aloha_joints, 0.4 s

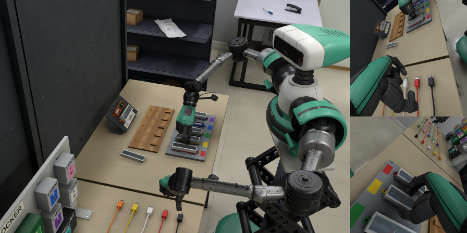R joints 81 67 -93 115 101 -43 -38, 418 -141 877, 1 4 -100, 25 97 4, 37, tips 15 21 125, 23 73 125, 6 73 125, -10 39 64, -22 39 59. L joints 98 70 -98 87 126 -69 -71, 491 311 959, 0 0 -100, -17 98 0, 25, tips 16 -19 106, 16 -74 108, 7 -44 74, -10 -40 66, -21 -39 59. Torso joints 266. Base. Camera 578 1225 1946, -6 -82 -57, -100 3 6
[1.707, 1.221, -1.704, 1.527, 2.194, -1.205, -1.237, 0.26, 0.016, -0.019, 0.106, 0.016, -0.074, 0.108, 0.007, -0.044, 0.074, -0.010, -0.040, 0.066, -0.021, -0.039, 0.059, 1.412, 1.169, -1.631, 2.009, 1.758, -0.748, -0.662, 0.39, 0.015, 0.021, 0.125, 0.023, 0.073, 0.125, 0.006, 0.073, 0.125, -0.010, 0.039, 0.064, -0.022, 0.039, 0.059, 0.266, 0.000, 0.000, 0.000]

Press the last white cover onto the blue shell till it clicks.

[1.707, 1.220, -1.704, 1.525, 2.194, -1.205, -1.238, 0.26, 0.016, -0.019, 0.107, 0.016, -0.074, 0.108, 0.007, -0.044, 0.074, -0.010, -0.040, 0.066, -0.021, -0.039, 0.059, 1.439, 1.150, -1.603, 1.995, 1.778, -0.789, -0.645, 0.39, 0.015, 0.021, 0.125, 0.023, 0.073, 0.125, 0.006, 0.073, 0.125, -0.010, 0.040, 0.065, -0.022, 0.040, 0.059, 0.266, 0.000, 0.000, 0.000]
